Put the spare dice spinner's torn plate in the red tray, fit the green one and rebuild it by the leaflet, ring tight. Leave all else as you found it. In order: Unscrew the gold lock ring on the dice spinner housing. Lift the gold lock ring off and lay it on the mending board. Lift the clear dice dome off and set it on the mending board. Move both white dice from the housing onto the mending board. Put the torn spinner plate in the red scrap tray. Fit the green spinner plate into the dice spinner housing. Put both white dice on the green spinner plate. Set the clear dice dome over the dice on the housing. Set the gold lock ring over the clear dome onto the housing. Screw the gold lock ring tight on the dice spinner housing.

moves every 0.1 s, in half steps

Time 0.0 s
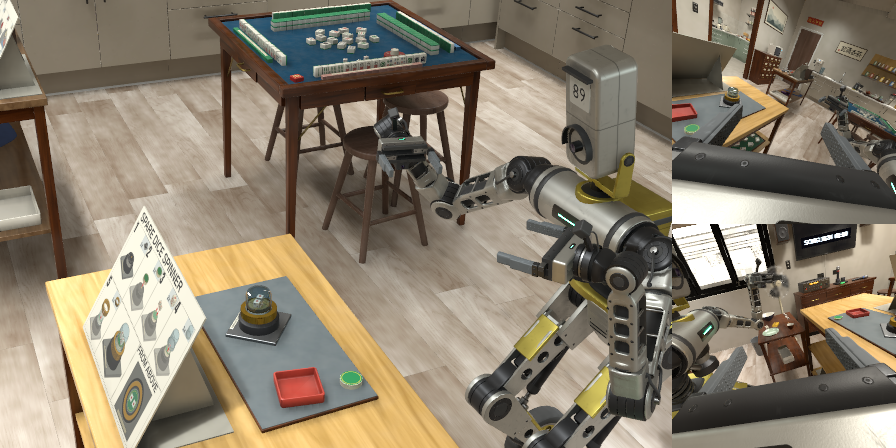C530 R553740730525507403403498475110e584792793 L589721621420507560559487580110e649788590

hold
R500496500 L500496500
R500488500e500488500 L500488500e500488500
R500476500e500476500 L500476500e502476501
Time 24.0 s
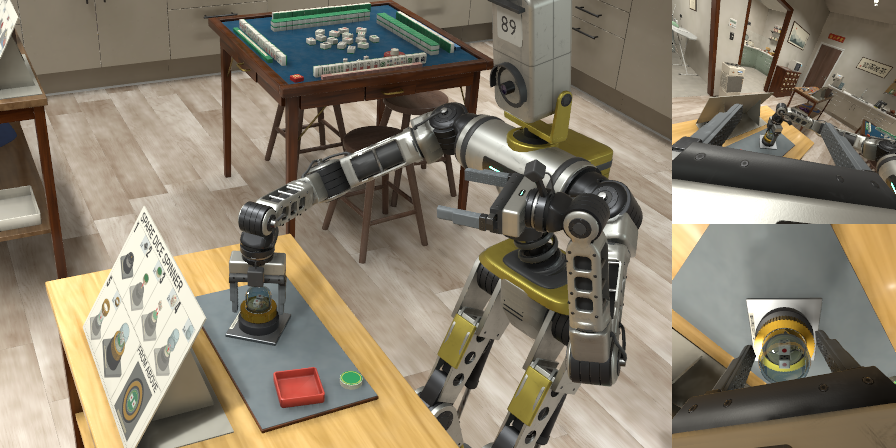C530 R466781643500600500600500493085e501735705 L552676582413507548547487587110e615743559

hold
hold
R500500500501500498483
hold
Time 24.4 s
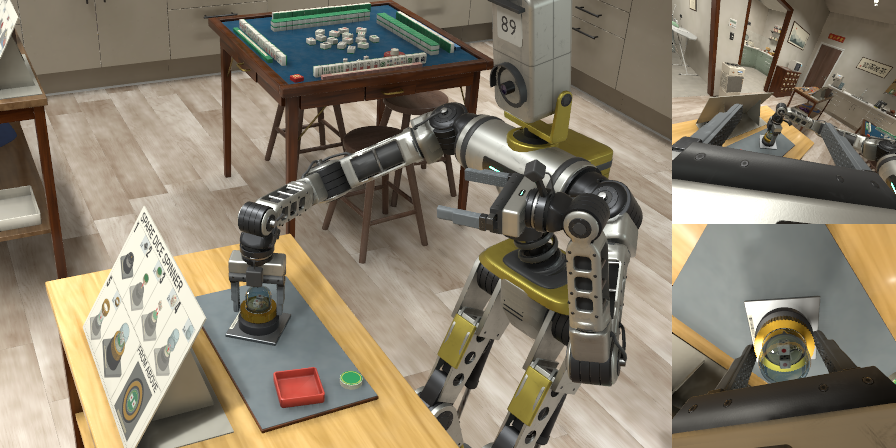C530 R466781643501600500600500490075e501735705 L552676582413507548547487587110e615743559

R500500500
hold
R500500500499494502500
R500500500499472502492
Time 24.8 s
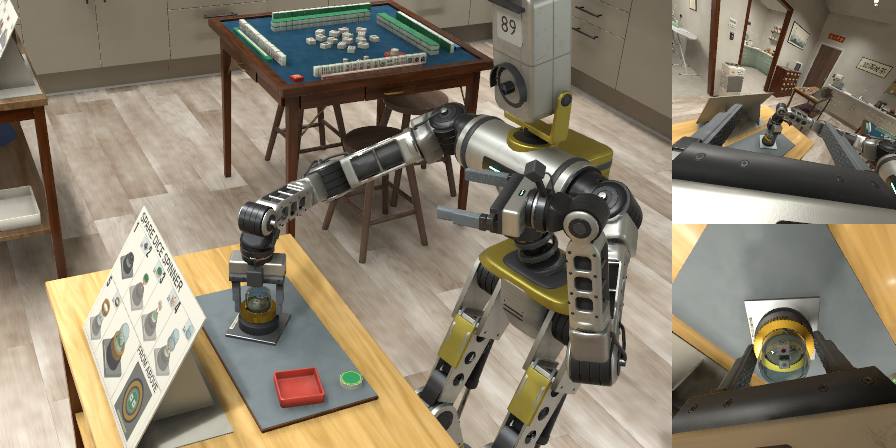C530 R466781643500600500600500495075e501735705 L552676582413507548547487587110e615743559

R500500500500446500500
R500500500500422500500
R500500500500404500500
R498500499499396502500
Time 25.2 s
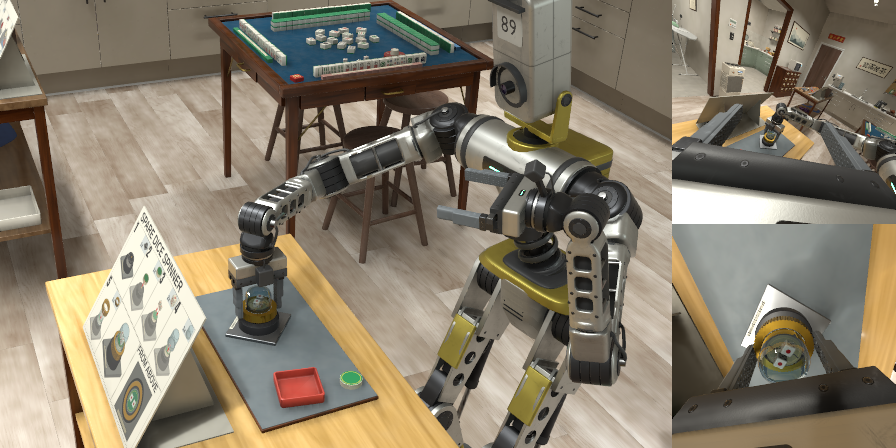C530 R467781643500600500584500554075e500733706 L552676582413507548547487587110e615743559

R498500499499394502500
R498500499499394502500
R498500499499394502500
R498500499499394502500
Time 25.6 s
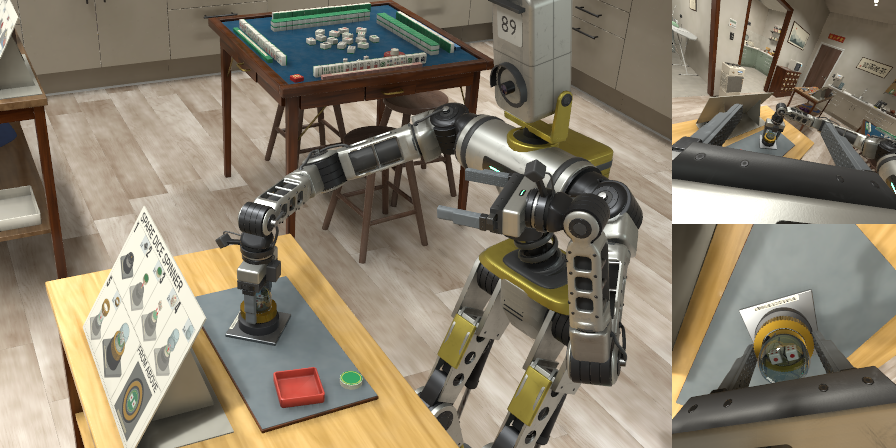C530 R467781643500600501520499598075e499730707 L552676582413507548547487587110e616743559

R498500499498394499500
R498500499498394499500
R498500499498394501500
R498500499498394501500
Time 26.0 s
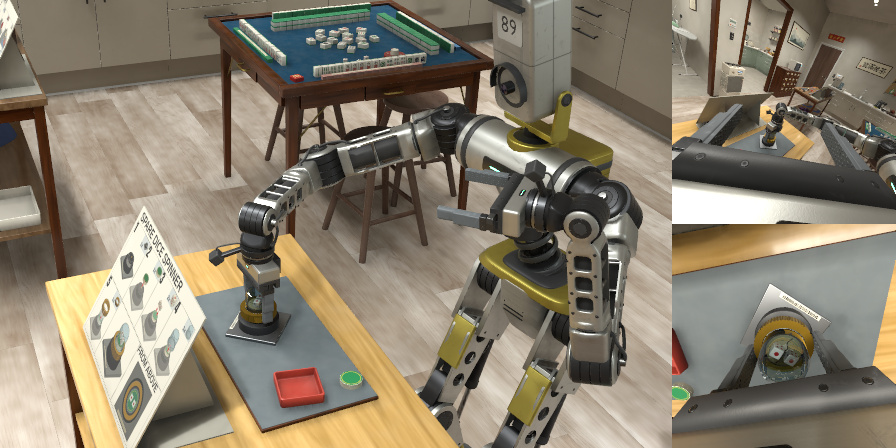C530 R466781643500600501443499582075e498728707 L552676582413507548547487587110e615743559

R499500498498394499500
R499500498498394499500
R499500498498394499500
R499500498498394499500
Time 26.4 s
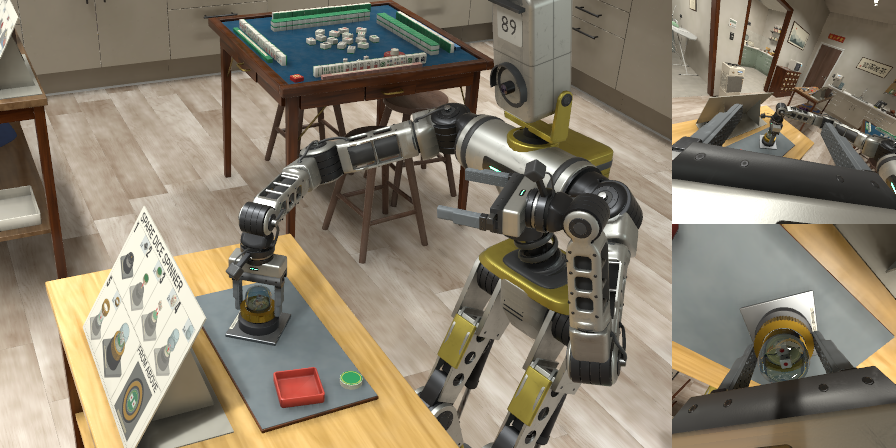C530 R466781643500600501401500517075e497725708 L552676582413507548547487587110e615743559

R499500498498394499500
R501500498498394499500e499500502
R501500498498394499500
R501500498500394500500
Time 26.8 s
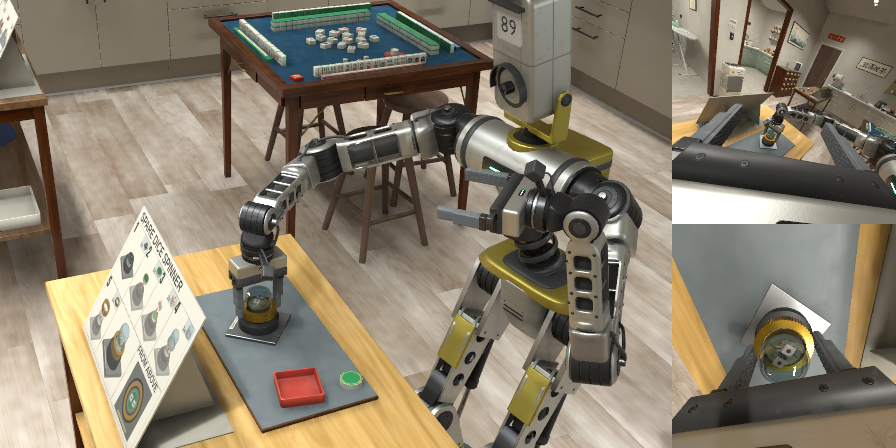C530 R466780643500600500419500441075e497725708 L552676582413507548547487587110e615743559

R501500498500394500500
R501500498500392500500
R501500498500392500500
R501500498500394500500
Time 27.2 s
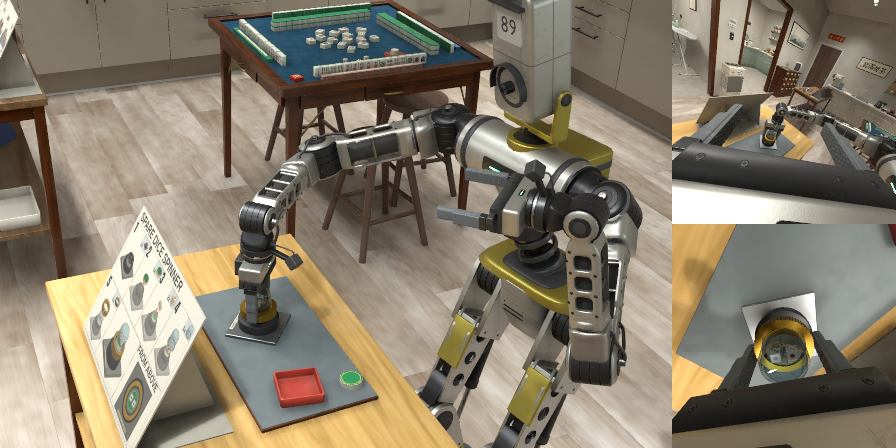C530 R466780643500600500487500401075e497723708 L552676582413507548547487587110e615743559

R501500498500394500500
R501500498500394500500
R501500498500398500500
R500500500500412500500
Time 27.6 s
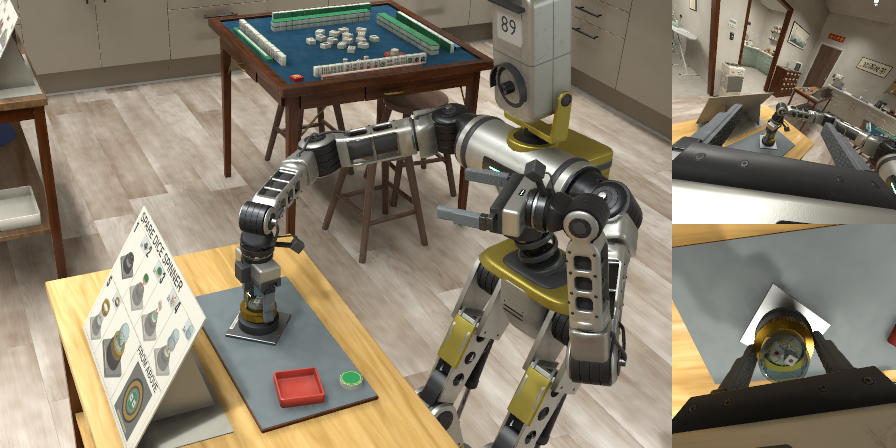C530 R466780643500600500560500420075e496721708 L552676582413507548547487587110e615743559

R500500500500432500500
R500500500500462500500
R500500500500486500500
hold
